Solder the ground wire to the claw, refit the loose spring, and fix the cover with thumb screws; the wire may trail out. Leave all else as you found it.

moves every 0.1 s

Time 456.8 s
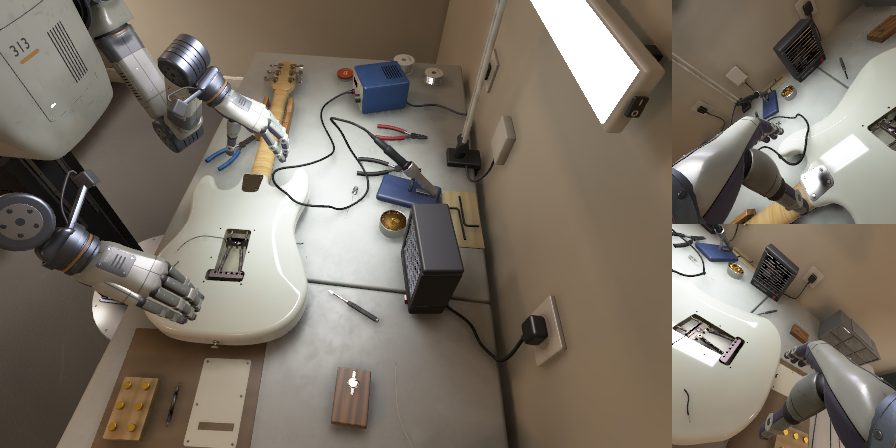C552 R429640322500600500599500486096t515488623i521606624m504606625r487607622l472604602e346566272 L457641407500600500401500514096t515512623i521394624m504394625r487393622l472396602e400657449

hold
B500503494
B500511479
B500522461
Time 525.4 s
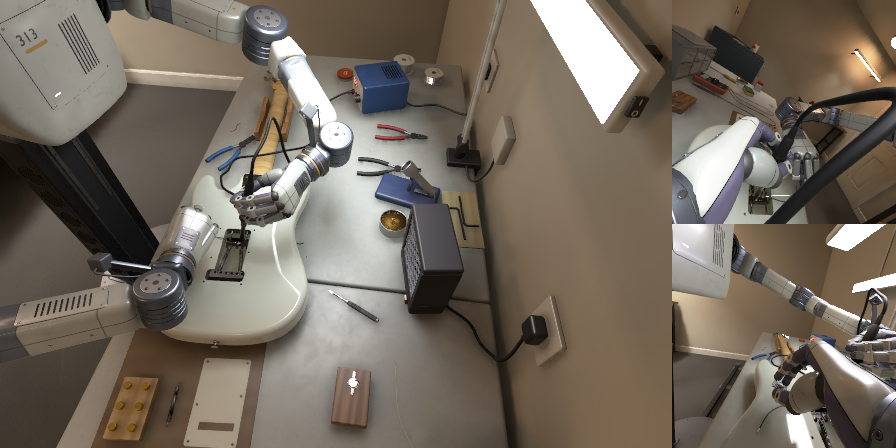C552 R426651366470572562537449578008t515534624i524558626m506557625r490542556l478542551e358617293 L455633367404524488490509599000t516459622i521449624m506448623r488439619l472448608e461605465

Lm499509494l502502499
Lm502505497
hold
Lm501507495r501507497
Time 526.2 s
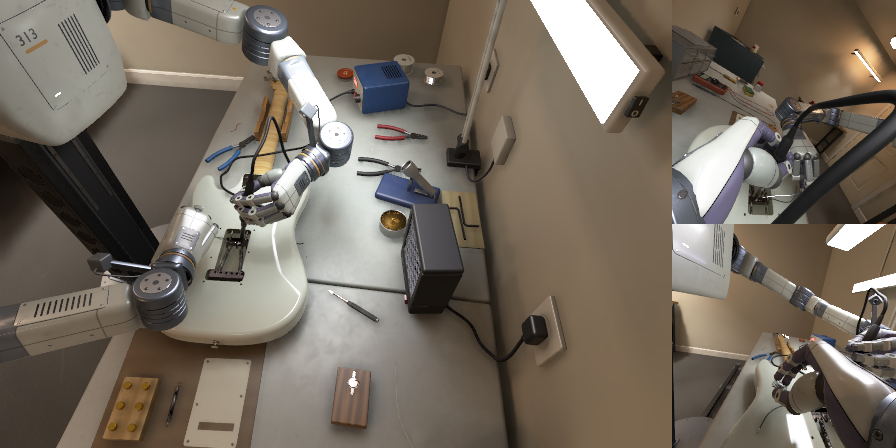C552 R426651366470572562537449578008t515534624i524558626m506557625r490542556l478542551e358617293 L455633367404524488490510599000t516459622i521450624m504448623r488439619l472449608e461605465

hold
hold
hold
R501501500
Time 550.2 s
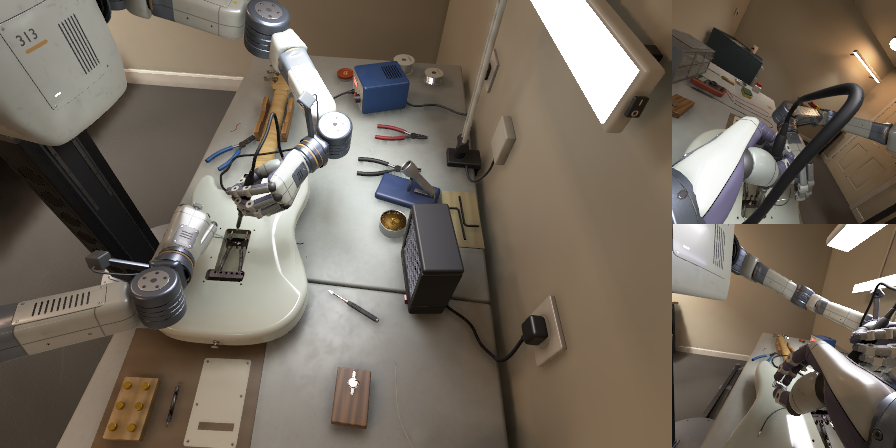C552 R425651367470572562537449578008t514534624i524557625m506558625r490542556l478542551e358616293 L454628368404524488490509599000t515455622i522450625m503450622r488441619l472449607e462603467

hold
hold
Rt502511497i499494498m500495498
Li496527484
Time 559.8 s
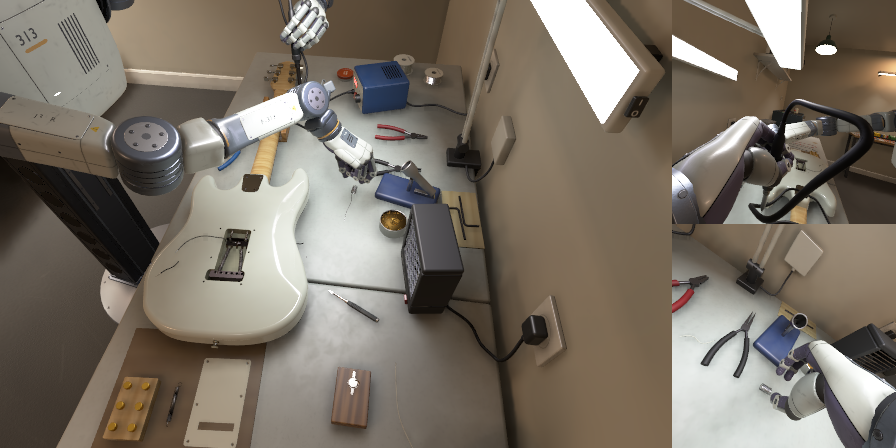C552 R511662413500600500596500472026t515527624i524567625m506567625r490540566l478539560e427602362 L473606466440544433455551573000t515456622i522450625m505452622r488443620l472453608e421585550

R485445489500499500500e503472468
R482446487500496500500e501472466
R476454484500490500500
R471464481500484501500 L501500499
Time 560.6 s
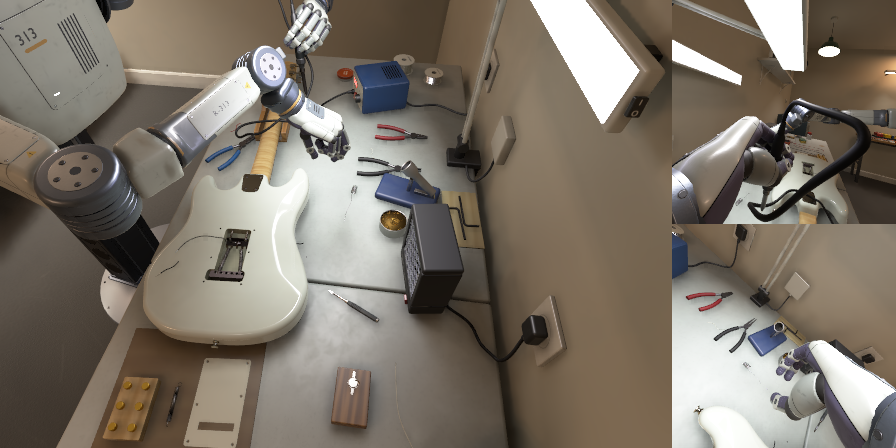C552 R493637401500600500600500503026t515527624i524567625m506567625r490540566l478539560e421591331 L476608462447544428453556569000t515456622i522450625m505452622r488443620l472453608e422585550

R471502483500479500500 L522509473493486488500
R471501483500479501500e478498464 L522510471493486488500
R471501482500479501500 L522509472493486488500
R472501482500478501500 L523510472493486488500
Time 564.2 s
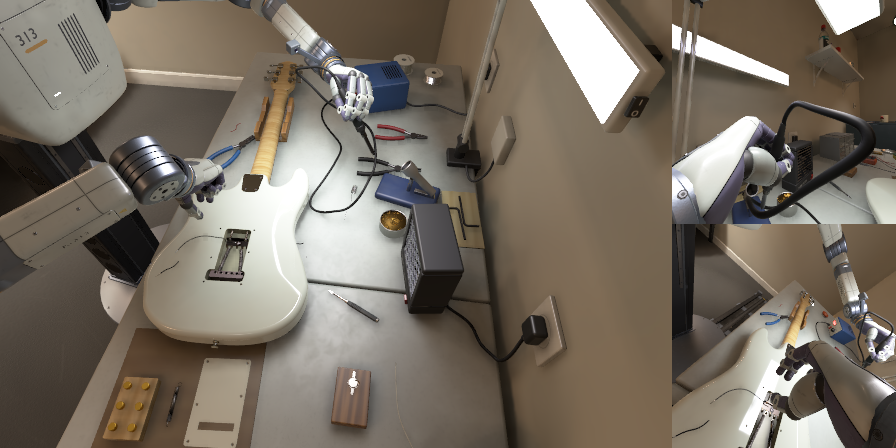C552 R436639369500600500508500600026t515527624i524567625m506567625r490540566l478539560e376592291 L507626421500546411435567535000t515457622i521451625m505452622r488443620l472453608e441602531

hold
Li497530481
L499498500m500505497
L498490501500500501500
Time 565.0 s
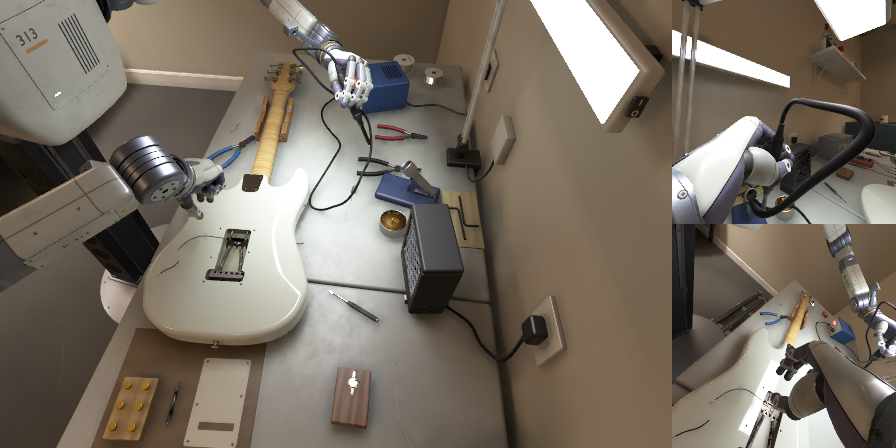C552 R436639369500600500508500600026t515527624i524567625m506567625r490540566l478539560e376592291 L505616422497548412431563536000t515457622i521451624m504452622r487444620l472454607e440595535

L492455504503500506500l502502500
L492456504503500506500
L492454503503500507500l502501500
L492454503503500507500
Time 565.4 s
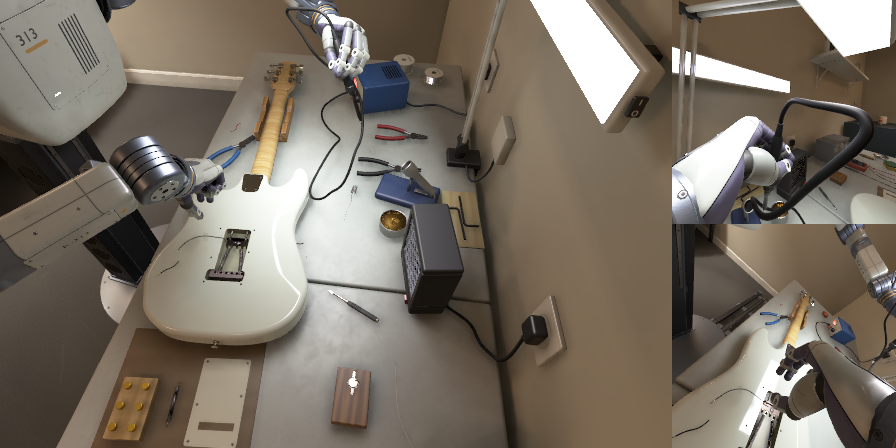C552 R436639369500600500508500600026t515527624i524567625m506567625r490540566l478539560e376592291 L502600423493551414426556539000t514457622i521451624m504452622r487444620l472454608e439580538

L493455503503500506500
L494459503502500505500
L495466503502500505500
L497479502l501500499
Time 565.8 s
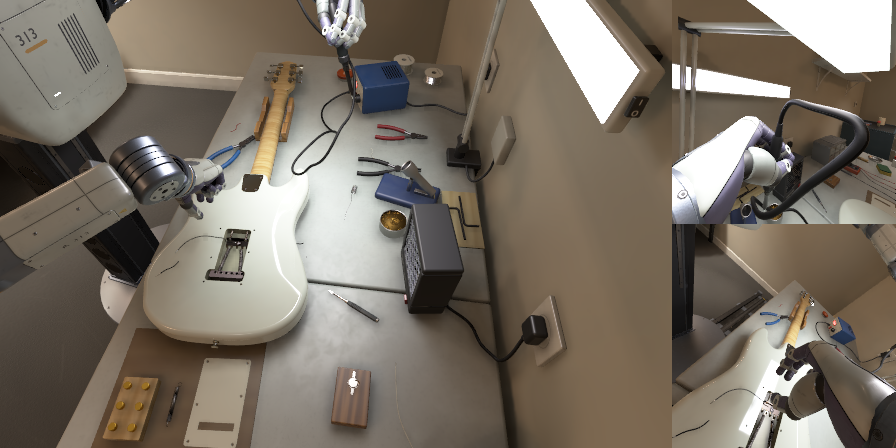C552 R436639369500600500508500600026t515527624i524567625m506567625r490540566l478539560e376592291 L499585425489553416422549540000t514457622i521451624m504452622r487444620l472454608e436565539

L499490501
L500498500
Ll502501500
hold
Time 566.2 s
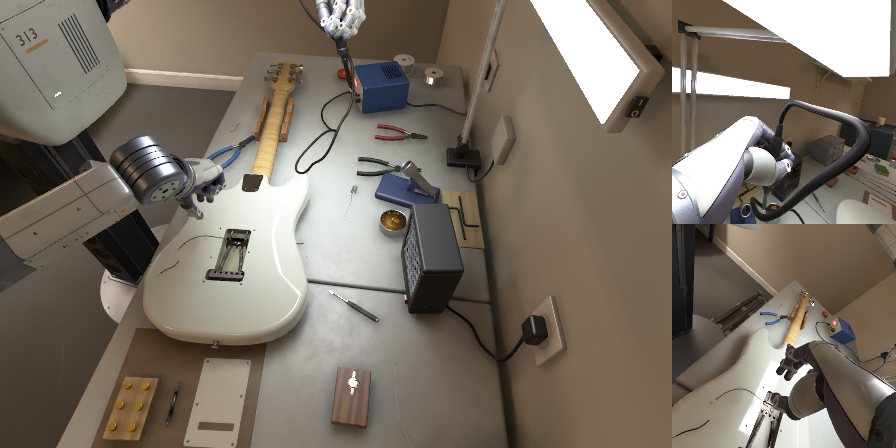C552 R436639369500600500508500600026t515527624i524567625m506567625r490540566l478539560e376592291 L499583425489553416422547540000t514457622i521451624m504452622r487444620l472454608e435562539

hold
hold
hold
hold
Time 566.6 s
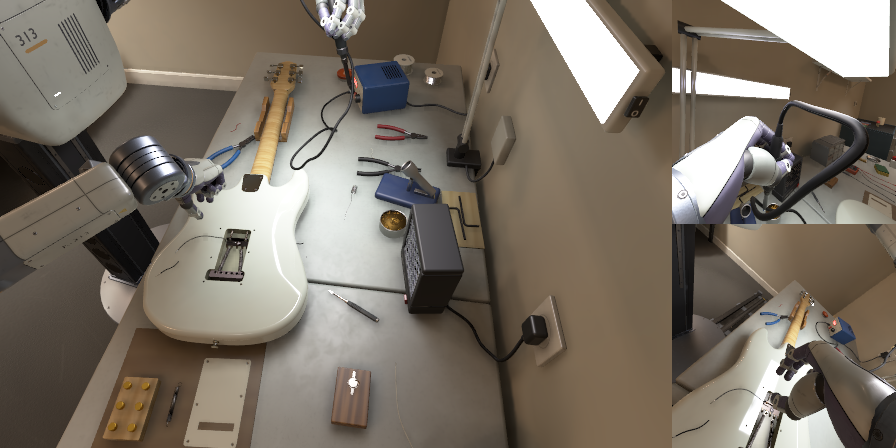C552 R436639369500600500508500600026t515527624i524567625m506567625r490540566l478539560e376592291 L499583425489553416422547541000t514457622i521451624m504452622r487444620l472454608e435562539

hold
hold
hold
hold
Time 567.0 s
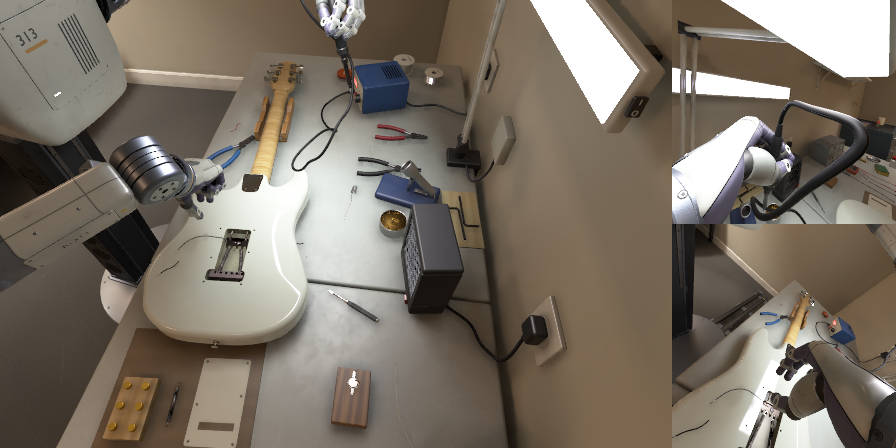C552 R436639369500600500508500600026t515527624i524567625m506567625r490540566l478539560e376592291 L499583425489553416422548540000t514457622i521451624m504452622r487444620l472454608e435562539

hold
L500502501495501501500
L500504503490503502500
L500508505484504503500
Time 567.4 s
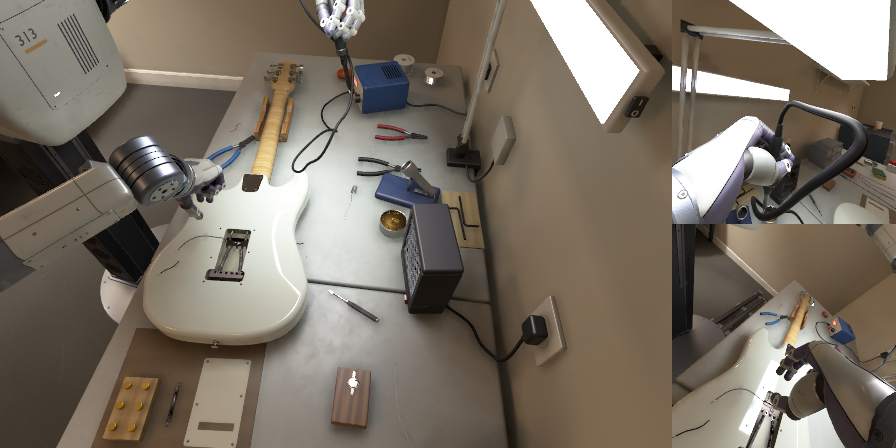C552 R436639368500600500508500600026t515527624i524567625m506567625r490540566l478539560e376592291 L499583425487548413422549539000t514457622i521451624m504452622r487444620l472454608e436566539

L501508506481505503500
L501509507479505504500t509463478
L501508506478505504500
L500509505478505504500m501506497
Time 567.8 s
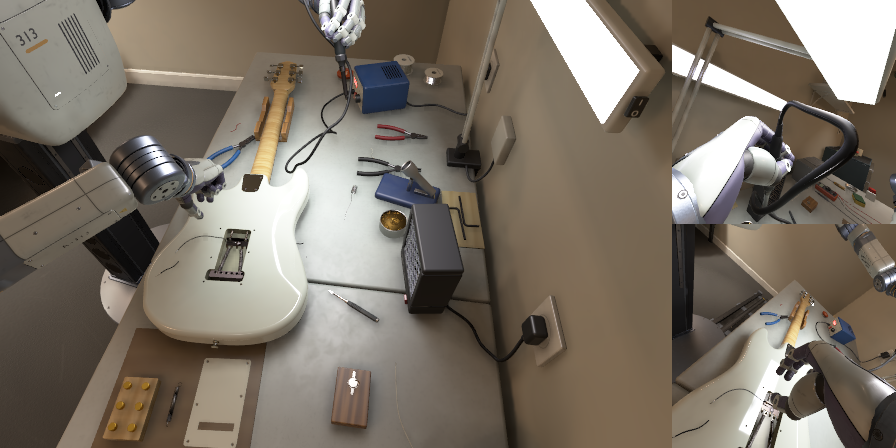C552 R436639369500600500508500600026t515527624i524567625m506567625r490540566l478539560e376592291 L499585427479525405422554531000t514456622i521451624m504452622r487444620l472454608e437580540

L500509504478505503500e508521492
L501509505479505503500e509519490
L501509504479505503500
L500508503480505503500
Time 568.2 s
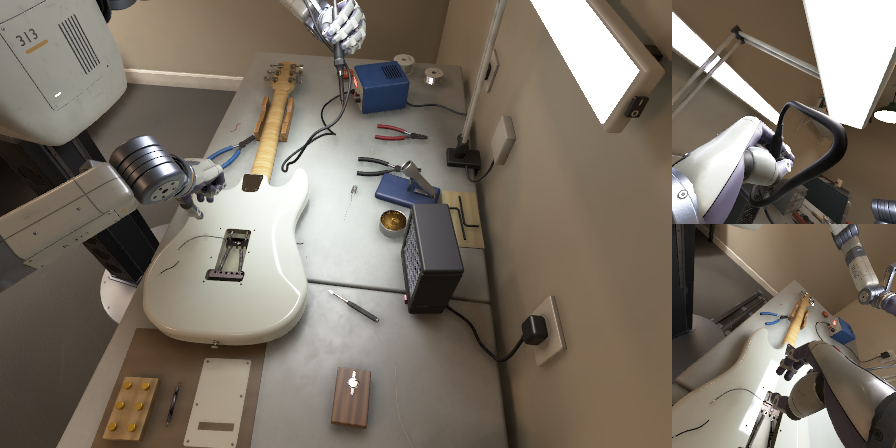C552 R436639369500600500508500600026t515527624i524567625m506567625r490540566l478539560e376592291 L499587429473497404421558521000t515457623i521451624m505453622r487444620l472454608e440588536

L499508503481505503500
L500506502488503502500
L500503501494502501500
hold
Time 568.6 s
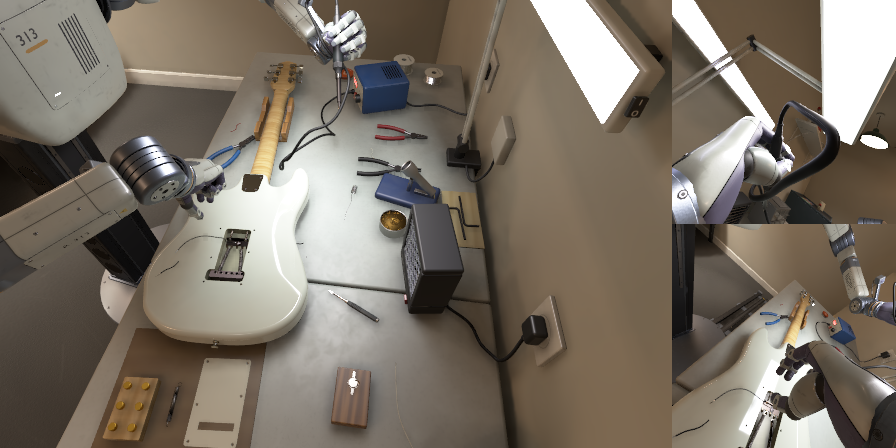C552 R436639369500600500508500600026t515527624i524567625m506567625r490540566l478539560e376592291 L499589430469480407420558514000t515457623i521451624m506453622r487444620l472454608e442594533

hold
hold
hold
L500500501496501501500
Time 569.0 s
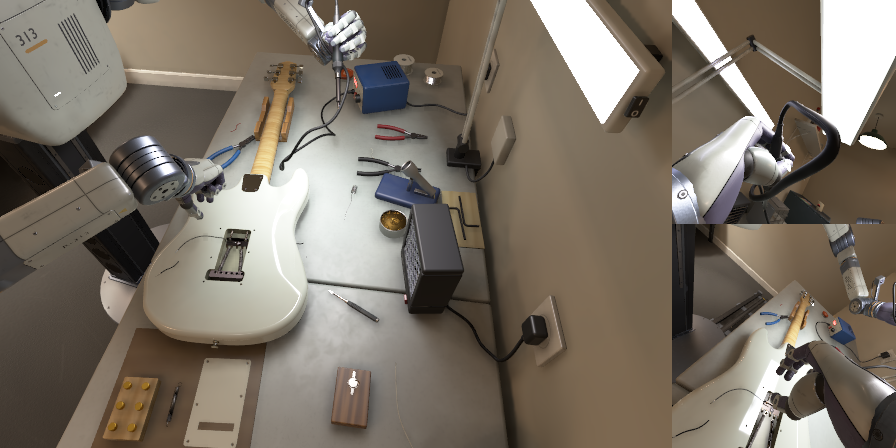C552 R436639369500600500508500600026t515527624i524567625m506567625r490540566l478539560e376592291 L499589430469480407420558514000t515457623i521451624m506453622r487444620l472454608e442594533

L500499502491502502500
L500499503485504503500
L501500504482504503500
L501500504480505503500
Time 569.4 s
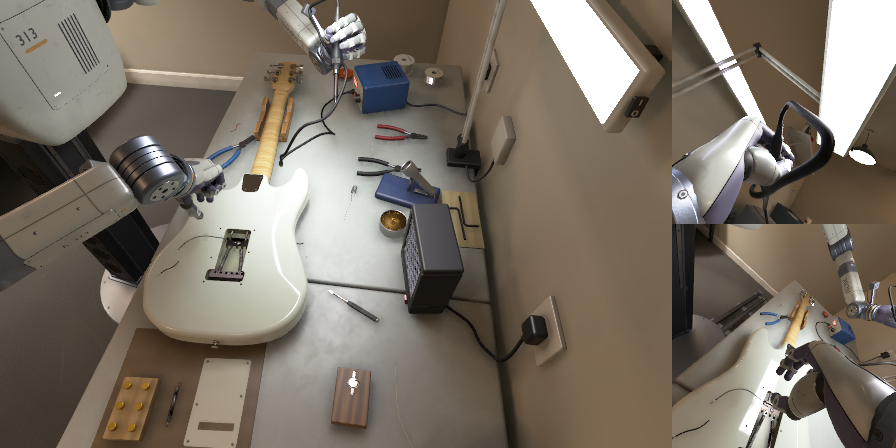C552 R436639369500600500508500600026t515527624i524567625m506567625r490540566l478539560e376592291 L499588431466464413419558508000t515457623i521451624m506453622r487444620l472454608e444598529

L501500504480505503500
L500499504481505503500e509515482
L500499503483504503500
L499499502488502502500
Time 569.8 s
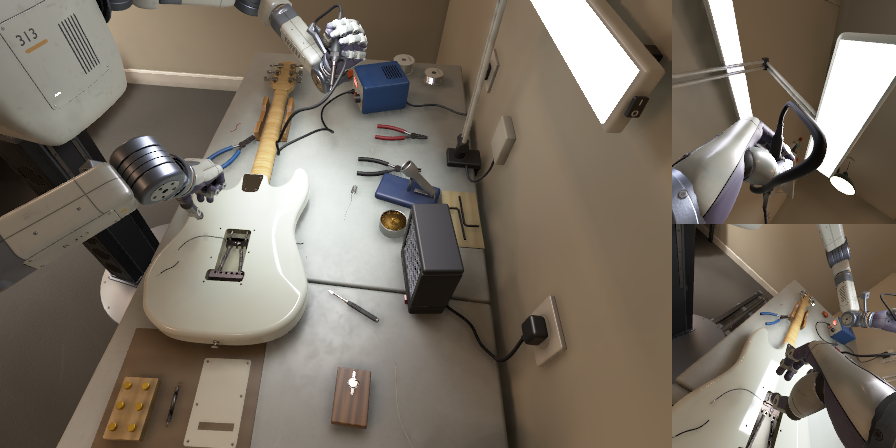C552 R436639369500600500508500600026t515527624i524567625m506567625r490540566l478539560e376592291 L499587433463444426417555500000t515457623i521451624m506453622r487444620l472454608e447604523

L500500501494501501500
Lt508459472i497525486r501503500l501498501
hold
hold
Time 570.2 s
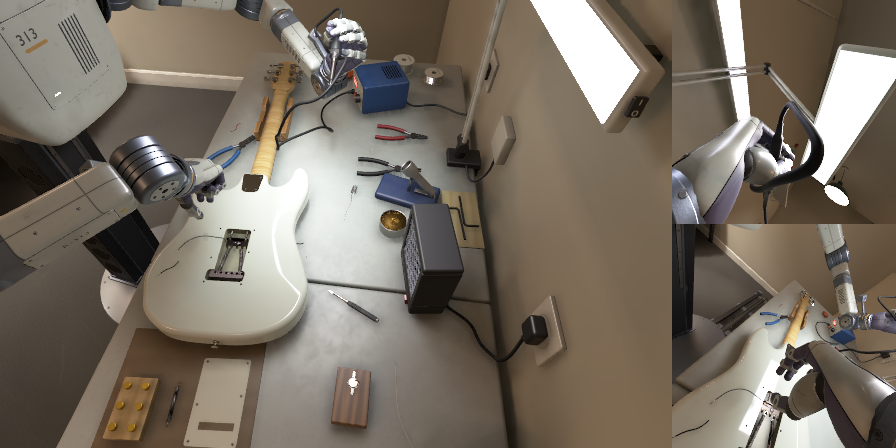C552 R436639369500600500508500600026t515527624i524567625m506567625r490540566l478539560e376592291 L499587434463439430416554497000t515455622i521450625m506452622r488443621l472453608e447606522

Lr500505498
L499499499t507461473
L499499499
hold
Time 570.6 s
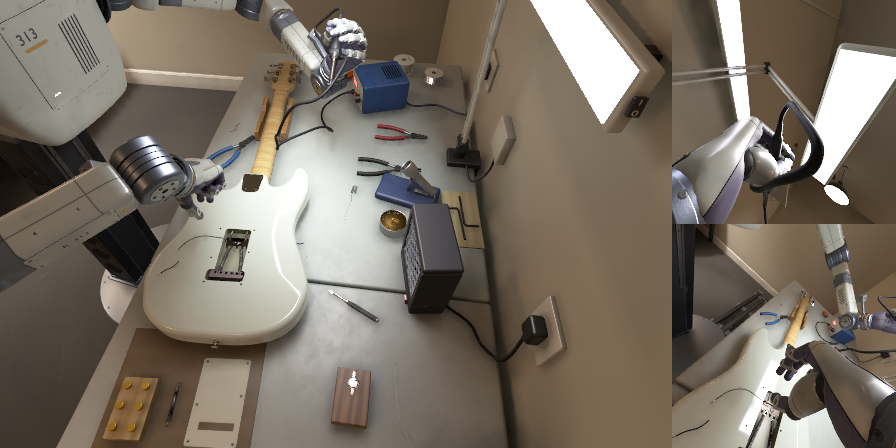C552 R436639369500600500508500600026t515527624i524567625m506567625r490540566l478539560e376592291 L499587433463440429416554498000t515455622i522450625m506452622r487443621l472453609e447606522

hold
hold
hold
L478497503502508513500
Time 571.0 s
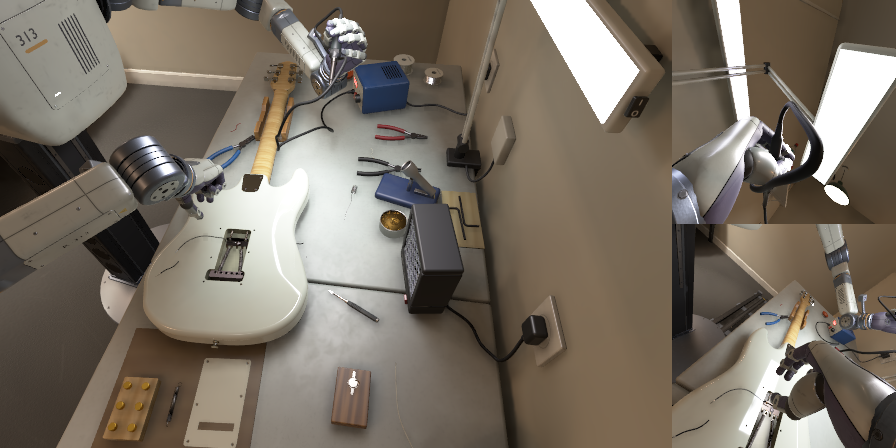C552 R436639369500600500508500600026t515527624i524567625m506567625r490540566l478539560e376592291 L499587433463440429416554498000t515455622i522450625m506452622r487443621l472453609e447606522

L455494506505517527500
L437492510507523537500
L435491510507524538500
L454494506505517526500
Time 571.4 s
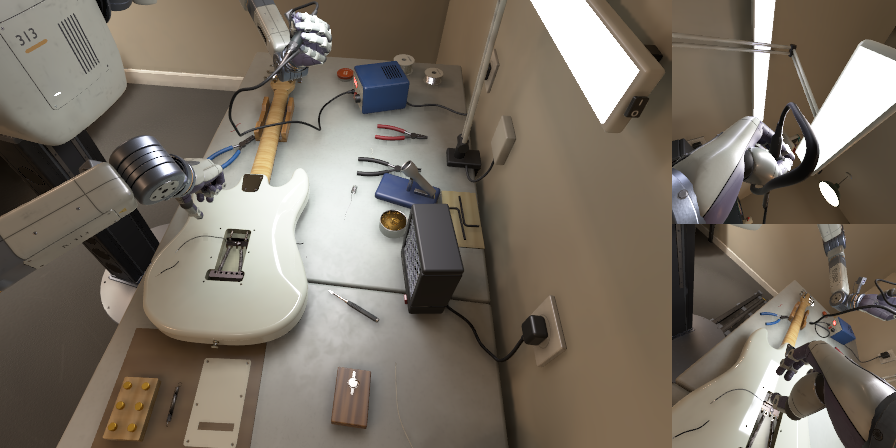C552 R436639369500600500508500600026t515527624i524567625m506567625r490540566l478539560e376592291 L481584437472432433404518522000t515455622i522450625m506452622r487443621l472453609e434598539

L478497502502509513500
hold
L502501500500500500500
L500500500
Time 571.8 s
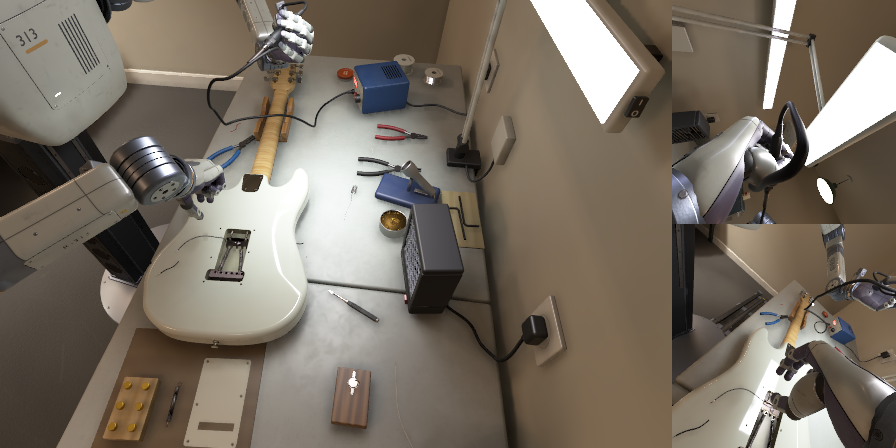C552 R436639368500600500508500600026t515527624i524567625m506567625r490540566l478539560e376592291 L475584437475430433405506530000t515455622i522450625m506452622r487443621l472453609e430595543

hold
hold
hold
hold
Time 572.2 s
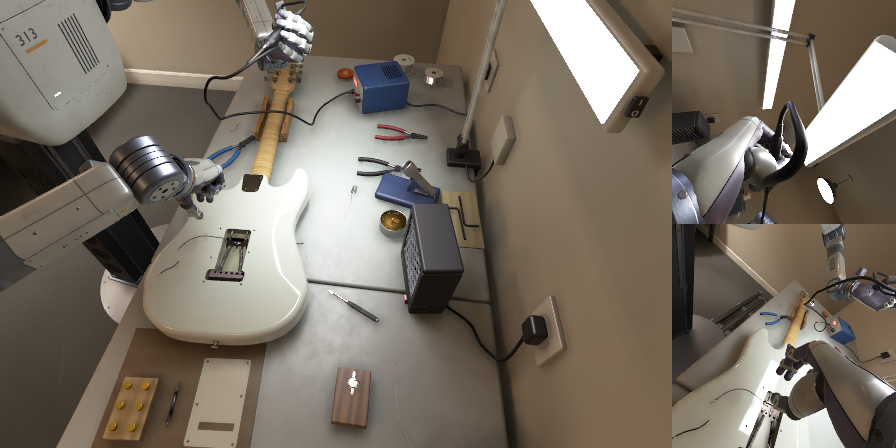C552 R436639369500600500508500600026t515527624i524567625m506567625r490540566l478539560e376592291 L475584437475430433405506530000t515455622i522450625m506452622r487443621l472453609e430594543

hold
hold
hold
hold
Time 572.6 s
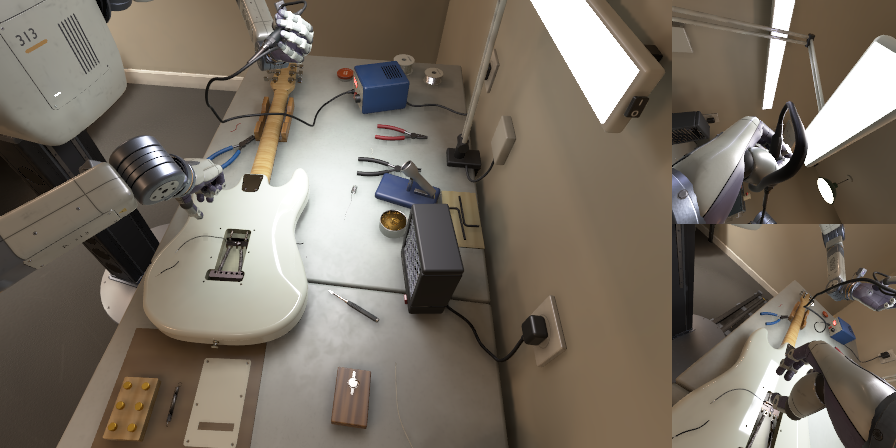C552 R436639369500600500508500600026t515527624i524567625m506567625r490540566l478539560e376592291 L475584437474430433405506530000t515455622i522450625m506452622r487443621l472453609e430595543

hold
hold
hold
hold
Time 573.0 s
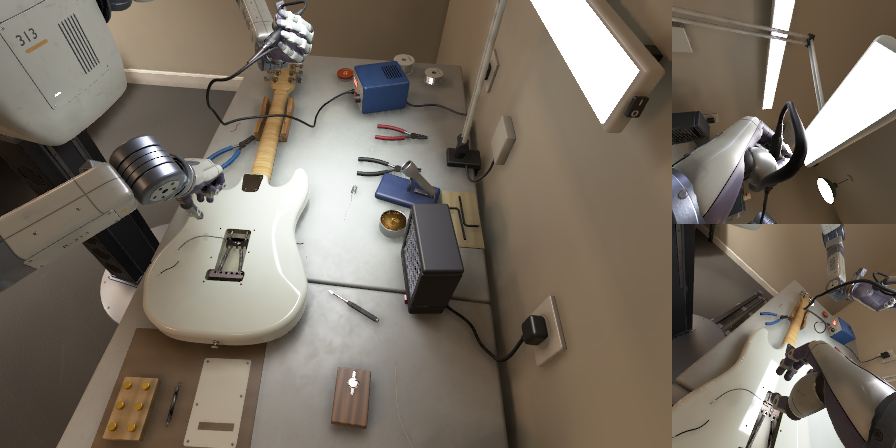C552 R436639369500600500508500600026t515527624i524567625m506567625r490540566l478539560e376592291 L475584437474430433405506530000t515455622i522450625m506452622r487443621l472453609e430595543

hold
hold
L502498501497496499500
L505497501494492498500
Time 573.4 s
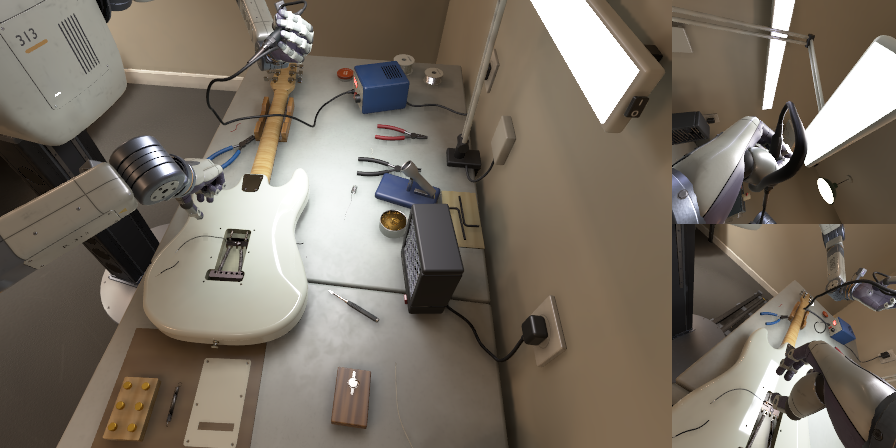C552 R436639369500600500508500600026t515527624i524567625m506567625r490540566l478539560e376592291 L475583437475430433404507529000t515455622i522450625m506452622r487443621l472453609e430595543

L507495502491488497500e510508491
L508494502490486497500
L509492502489484496500
L509493502488483496500
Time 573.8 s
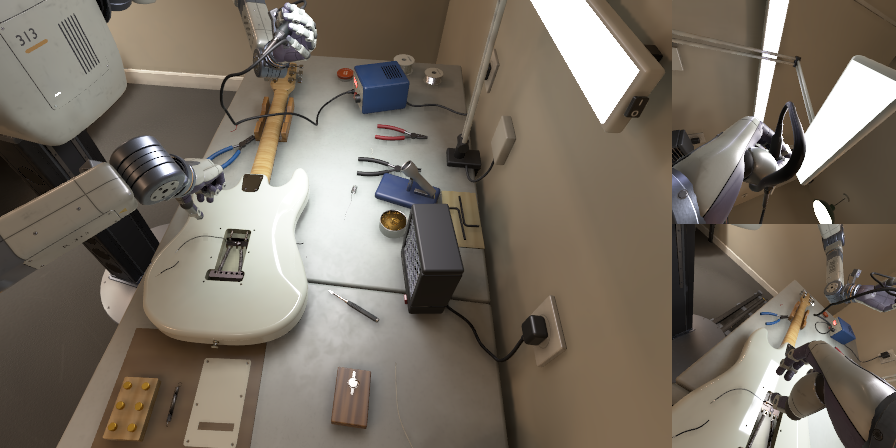C552 R436639369500600500508500600026t515527624i524567625m506567625r490540566l478539560e376592291 L478581438483423438401513511000t515455622i522450625m506452622r487443621l472453609e434599539

L509494501489483496500
L510494501489483495500
L510495500491484493500
L510497499493484491500
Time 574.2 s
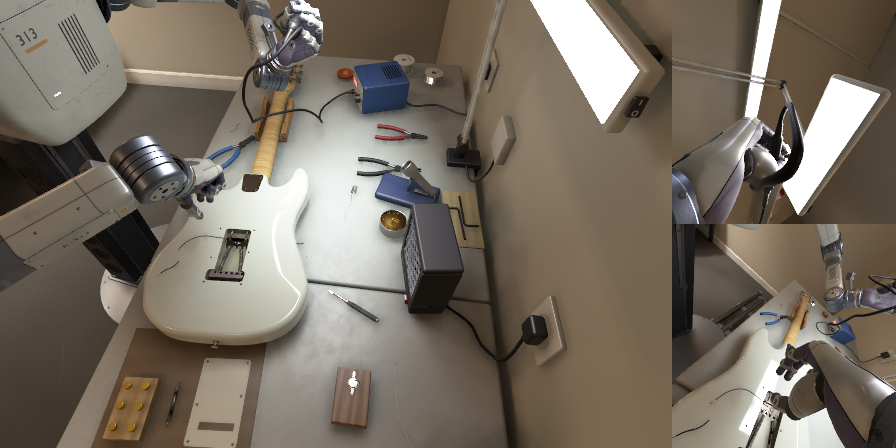C552 R436639369500600500508500600026t515527624i524567625m506567625r490540566l478539560e376592291 L482578439490416446403520487000t515455622i522450625m506452622r487443621l472453609e439605532

L509500498497484489500
L509501496500484488500
L509502496502485487500e511505484
L508504495503485486500
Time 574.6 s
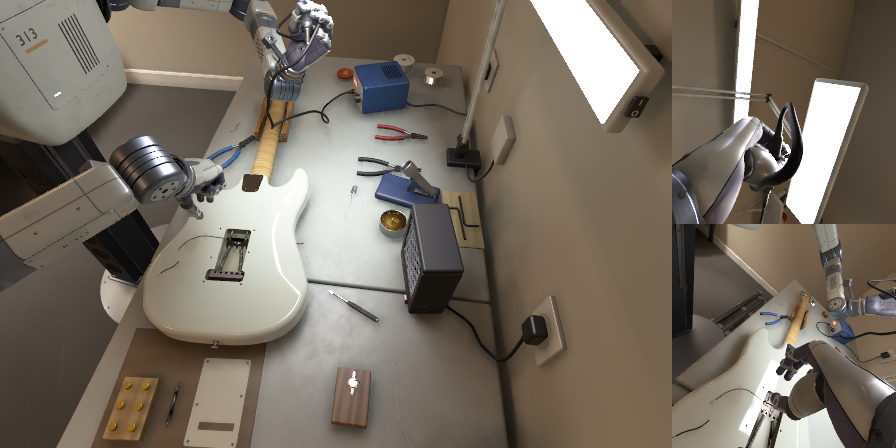C552 R436639369500600500508500600026t515527624i524567625m506567625r490540566l478539560e376592291 L486579438488417445412534468000t515455622i522450625m506452622r487443621l472453609e443609526

L508504495504486486500
L507505495505486486500
L508504495505486486500
L507504495505486486500
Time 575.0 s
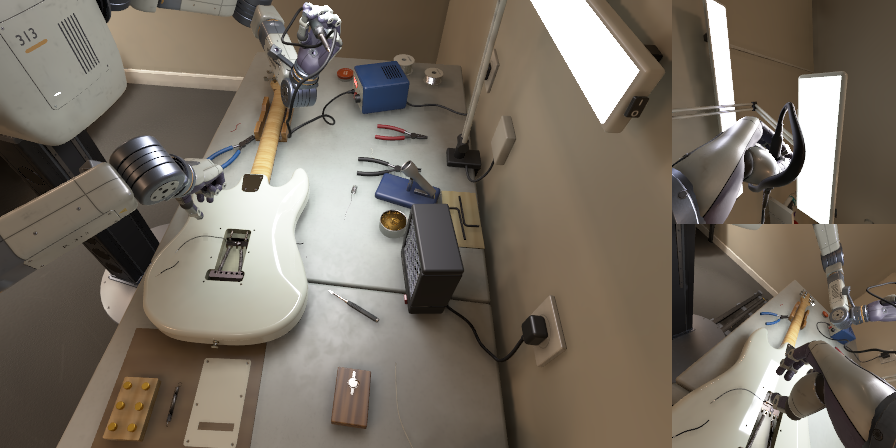C552 R436639369500600500508500600026t515527624i524567625m506567625r490540566l478539560e376592291 L488581436484423438427551455000t515455622i522450625m506452622r487443621l472453609e446611521

L508504495505486487500
L507504495505486487500
L507505495505486487500
L507505495505486486500
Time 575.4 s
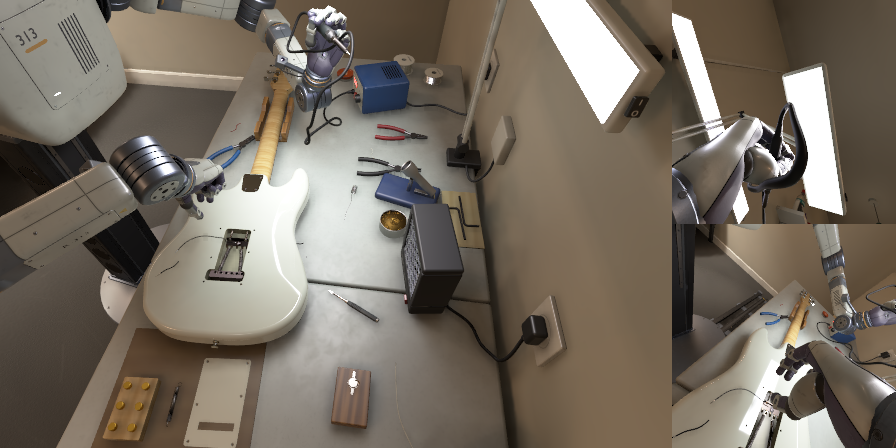C552 R436639369500600500508500600026t515527624i524567625m506567625r490540566l478539560e376592291 L491583434483430430446566447000t515455622i522450625m506452622r487443621l472453609e448612517

L507504495505486486500
L507504495504487486500
L507503495504487487500e507496491
L506503496504489488500
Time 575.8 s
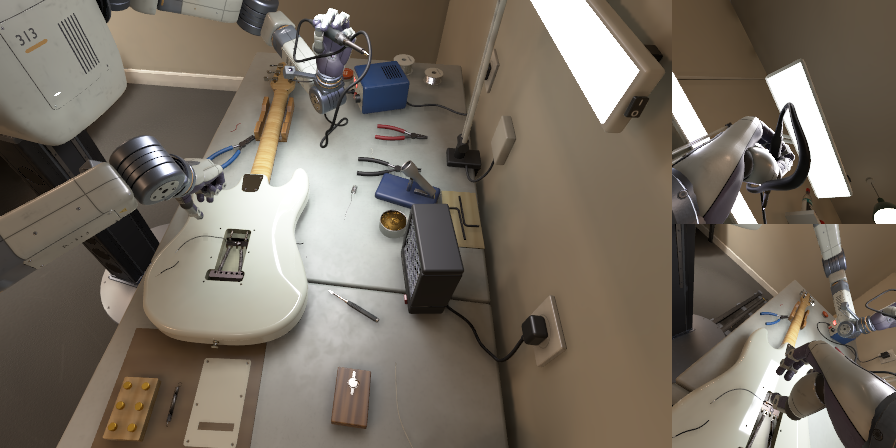C552 R436639369500600500508500600026t515527624i524567625m506567625r490540566l478539560e376592291 L494585431484438424469577444000t515455622i522450625m506452622r487443621l472453609e450612513

L504502498503493492500
hold
hold
hold
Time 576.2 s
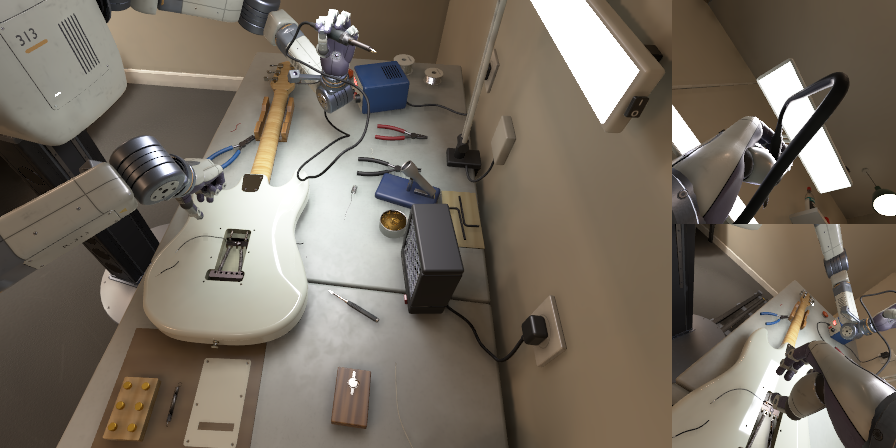C552 R436639369500600500508500600026t515527624i524567625m506567625r490540566l478539560e376592291 L495586431485441421478580444000t515455622i522450625m506452622r487443621l472453609e451611512

hold
hold
hold
hold
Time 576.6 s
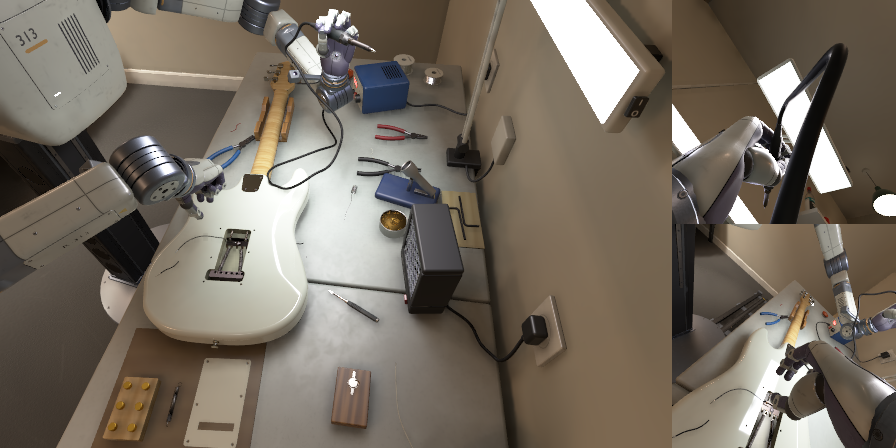C552 R436639369500600500508500600026t515527624i524567625m506567625r490540566l478539560e376592291 L495586431485441421478580444000t515455622i522450625m506452622r487443621l472453609e451611512

hold
hold
hold
hold
